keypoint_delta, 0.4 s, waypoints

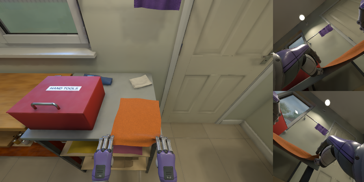R 98 482 193, 0 38 93, 0 -93 38, 16, tips 16 34 123, 21 64 125, 4 66 125, -13 63 122. L -113 481 197, 0 38 93, 0 93 -38, 19, tips 15 -30 124, 21 -65 125, 4 -64 125, -13 -62 122. Base. Head 0 42. Camera 1344, 0 67 74, 100 0 0

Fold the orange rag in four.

R500504498500491503500508496t500502501i500493500m500492500r500490500 L500504498500489505500510496t500494500i500506500m500508500r500510500 B500500500 E500499
